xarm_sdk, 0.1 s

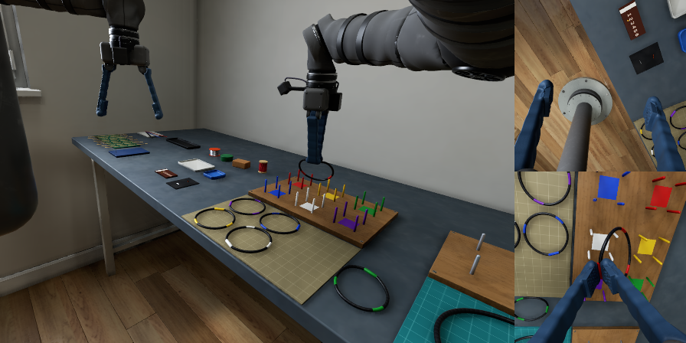R 651 -111 149, 10 -3 -99, 99 6 10, 3. L 480 338 210, 1 0 -100, 64 -77 0, 124. Camera 58 -290 301, 83 47 -31, 51 -86 8
right.set_servo_cartesian([650.8, -110.9, 148.7, 174.1, 2.0, 93.5])
right.set_gripper_position(20)
left.set_servo_cartesian([480.2, 337.6, 209.9, 179.8, -0.2, 39.8])
left.set_gripper_position(850)

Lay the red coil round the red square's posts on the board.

right.set_servo_cartesian([710.0, -74.3, 144.8, 165.9, 2.5, 86.0])
right.set_gripper_position(0)
left.set_servo_cartesian([480.1, 337.7, 209.9, 179.7, -0.2, 39.8])
